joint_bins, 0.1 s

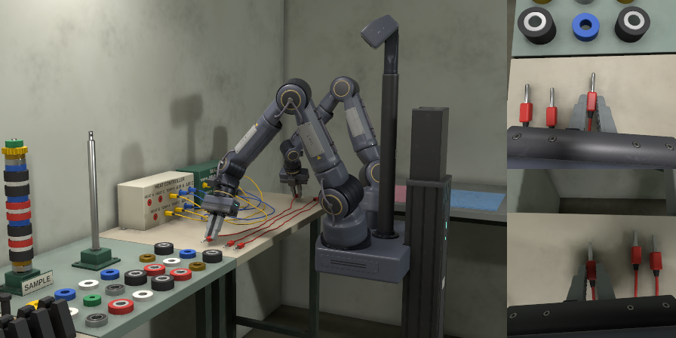R joints -28 27 -29 116 -51 51 122, 416 -308 29, 6 -50 -86, -99 -13 0, 13. L joints -11 22 -24 115 -59 48 114, 411 394 29, 6 50 -87, 99 -13 0, 13. Torso joints 379. Base. Camera -506 1948 526, 44 -88 -16, -90 -45 0

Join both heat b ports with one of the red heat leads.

124 125 133 126 127 130 116 0 128 125 132 127 127 125 112 0 128 128 128 128
